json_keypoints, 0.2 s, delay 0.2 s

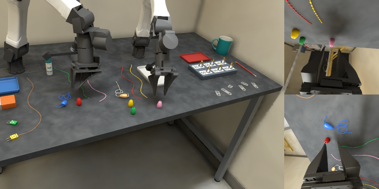R 345 -124 65, 27 -8 -96, -96 1 -27, 34. L 469 180 54, 60 -18 -78, 28 96 -1, 39. Camera 1101 -306 582, -69 44 -57, 46 88 12
{"right": {"points": [313.4, -114.2, 179.8, 371.2, -124.2, 71.7, 319.2, -123.9, 57.3]}, "left": {"points": [397.0, 202.1, 147.9, 477.0, 208.5, 53.9, 460.4, 151.8, 54.5]}}

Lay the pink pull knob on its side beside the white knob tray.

{"right": {"points": [278.6, -82.3, 168.7, 342.4, -64.0, 67.2, 316.0, -42.0, 60.6]}, "left": {"points": [397.2, 202.2, 148.1, 477.1, 208.5, 54.1, 460.4, 151.9, 54.6]}}
